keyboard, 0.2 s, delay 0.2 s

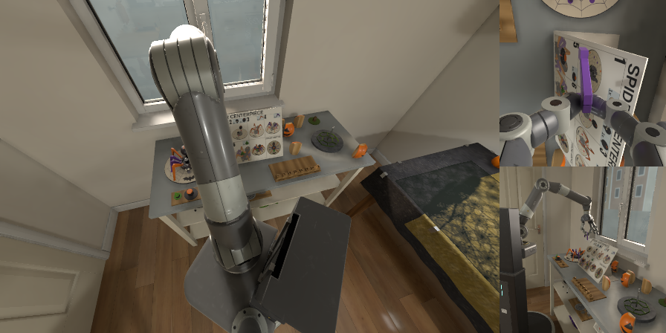R -168 509 691, 3 100 7, -24 -6 97, 1, tips 0 -12 175, 30 97 176, 0 12 178, -30 95 175. Base. Head -63 53. Camera 829, 0 80 60, 100 0 0

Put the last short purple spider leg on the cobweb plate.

> a46 f34 s2 q7 j1 x1
